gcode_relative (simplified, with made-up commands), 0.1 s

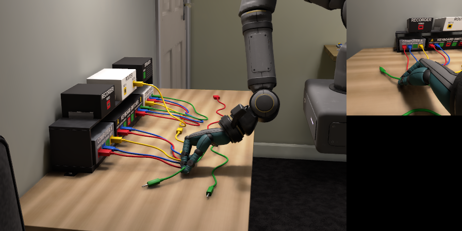R 423 76 777, 31 65 -70, 90 -43 0, 0, tips 12 38 105, 14 45 106, 5 38 53. Base. Camera 283 1009 1165, 17 -95 -28, -98 -17 -1

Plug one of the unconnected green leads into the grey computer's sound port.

G4 P0
